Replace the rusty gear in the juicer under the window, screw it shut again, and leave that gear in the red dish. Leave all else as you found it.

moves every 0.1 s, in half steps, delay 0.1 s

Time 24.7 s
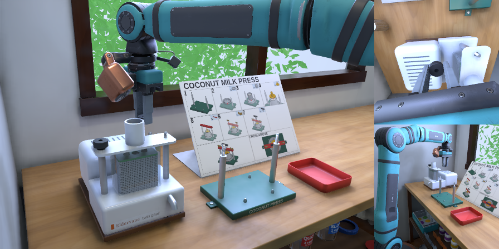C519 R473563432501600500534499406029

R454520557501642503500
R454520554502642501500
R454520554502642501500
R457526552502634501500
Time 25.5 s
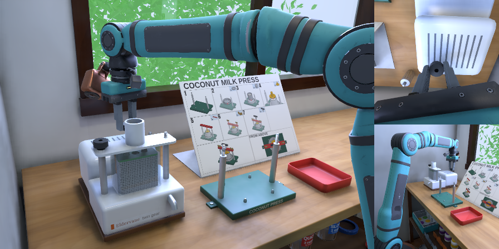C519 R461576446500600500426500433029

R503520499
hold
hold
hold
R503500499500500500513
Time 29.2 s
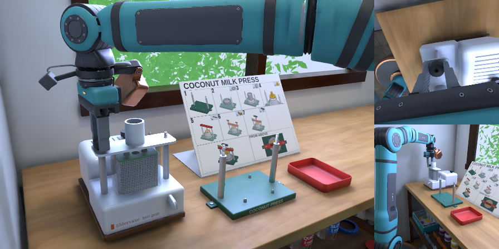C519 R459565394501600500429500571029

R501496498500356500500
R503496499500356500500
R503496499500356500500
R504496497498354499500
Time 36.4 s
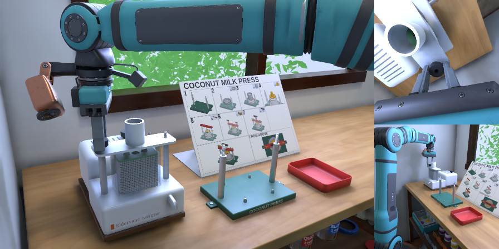C519 R458564394500600500535500406029

R503496499500356500500
R503496499500356500500
R503496499500356500500
R503496499500354500500
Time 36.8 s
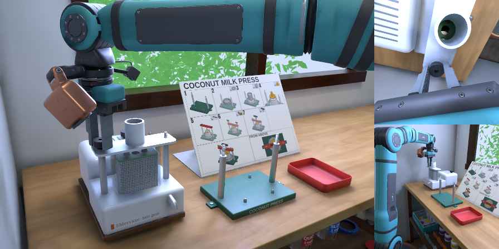C519 R458564394500600500596500472029

R503496499500354500500
R503496499500354500500
R503496499500362500500
R503496499500402500500
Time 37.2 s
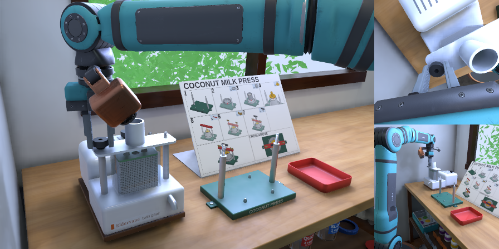C519 R458564394500600500590500544029

R503496499500446500500
hold
hold
hold
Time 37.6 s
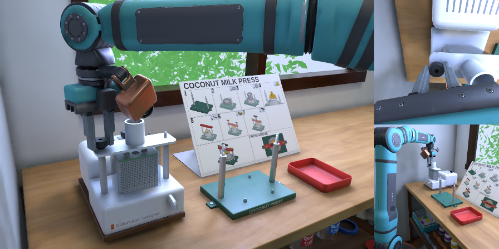C519 R458564394500600500571500571029

hold
R503496499500546500510
R503496499500594500500
R503496499500632500500
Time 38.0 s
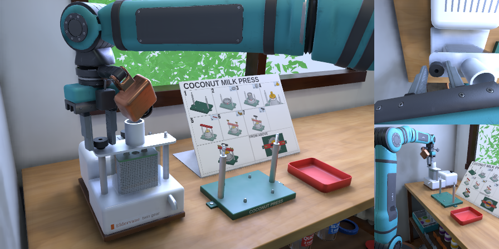C519 R458564394500600500583500555039

R503498499500642500500
R503498499500644500500
R503498499500646500500
R503498499501646503500
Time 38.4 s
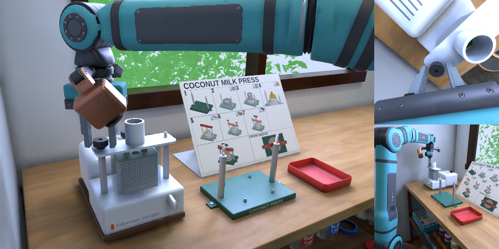C519 R458564394501600500597499477039

R503496499501646503500
R503496499501644503500
R503496499499644502500
R503498499500644500500
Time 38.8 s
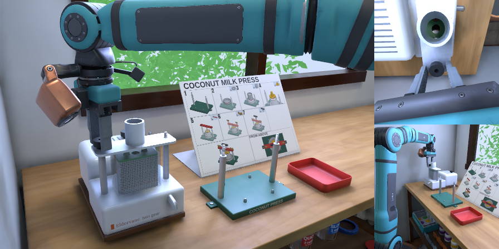C519 R458564394500600500539500408039

R503498499500646500500
R503498499500646500500
R503496499502646501500
R503496499502644501500
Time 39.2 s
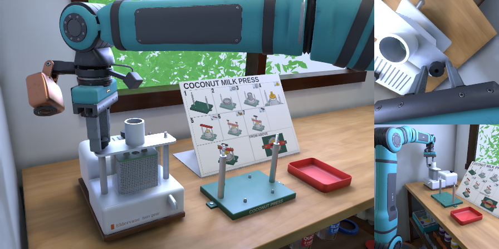C519 R458564394500600500467500406039

R503496499502644501500
R503498499502644501500
R503498499500644500500
R504498497500646500500
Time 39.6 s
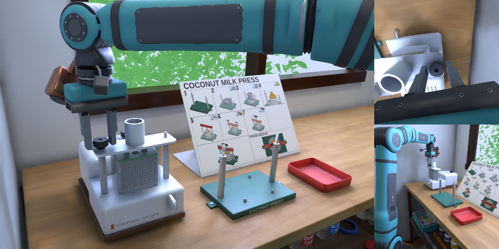C519 R458564394500600500408500461039

R503496499500646500500
R503496499502646501500
R503496499502644501500
R503498499502644501500
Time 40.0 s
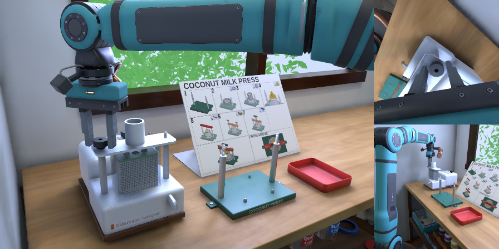C519 R458564394500600500409500542039

R503498499500644500500
R503498499500644500500
R503498499500638500500
R503496499500600500500
